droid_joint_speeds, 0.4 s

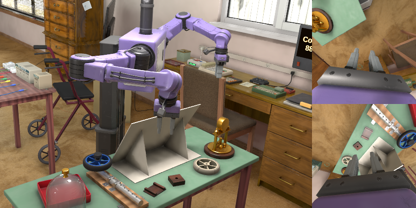R joints 84 129 95 128 69 108 49, 244 -483 291, -2 19 -98, -99 -11 0, 36. L joints 138 67 45 123 74 98 -148, 421 279 320, 0 1 -100, -23 97 1, 32. Torso joints 830. Base. Camera 408 -1773 884, -15 92 -35, 98 18 6

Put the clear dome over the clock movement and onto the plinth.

[-0.23, 0.30, -0.01, -0.47, 0.05, 0.09, -1.11, 0.61, 0.00, 0.00, 0.00, 0.00, 0.00, 0.00, 0.00, 0.66, 0.000, 0.000, 0.000, 0.000]
